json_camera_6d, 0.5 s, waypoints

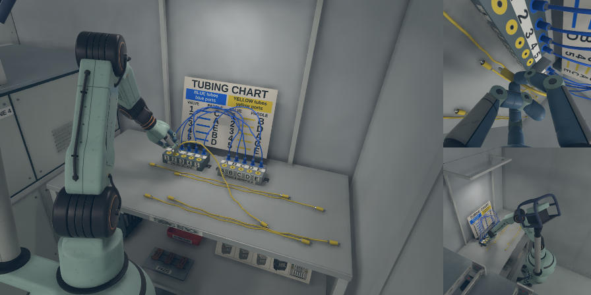R -188 5 1195, 54 61 58, 83 -51 -23, 14, tips 0 28 100, 7 -1 141, -9 1 143. Base. Camera 712, 4 -87 -49
{"arm": {"position": [-0.188, 0.005, 1.195], "rotation": [-0.156, -0.607, 0.780, 0.830, -0.509, -0.230], "gripper": 0.014, "thumb": [0.000, 0.028, 0.100], "index": [0.007, -0.001, 0.141], "middle": [-0.009, 0.001, 0.143]}, "base": [0.000, 0.000, 0.000]}

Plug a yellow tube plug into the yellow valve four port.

{"arm": {"position": [-0.129, -0.002, 1.235], "rotation": [-0.252, -0.602, 0.757, 0.619, -0.702, -0.353], "gripper": 0.011, "thumb": [0.000, 0.028, 0.100], "index": [-0.007, -0.003, 0.133], "middle": [0.005, -0.001, 0.135]}, "base": [0.000, 0.000, 0.000]}
